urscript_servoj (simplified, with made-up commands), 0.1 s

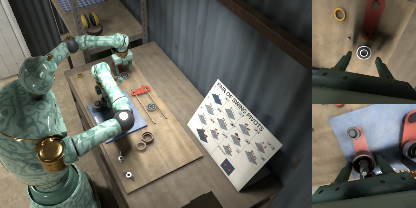R joints 102 -2 -79 93 -135 126 49, 414 85 80, 0 0 -100, 3 -100 0, 72. L joints 99 43 -77 83 130 -125 -4, 586 277 69, 0 0 -100, 100 4 0, 70. Torso joints 229. Base. Camera 207 -960 1233, 28 59 -75, 90 -44 -1
right: servoj([1.7739, -0.0429, -1.3846, 1.6225, -2.3534, 2.1952, 0.8612])
right: rq_move(89)
left: servoj([1.7320, 0.7484, -1.3361, 1.4463, 2.2712, -2.1903, -0.0734])
left: rq_move(92)
set_torso([0.229])
set_base([0.000, 0.000, 0.0000])

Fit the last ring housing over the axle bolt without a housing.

right: servoj([1.8265, -0.0438, -1.3627, 1.6064, -2.3201, 2.2236, 0.8386])
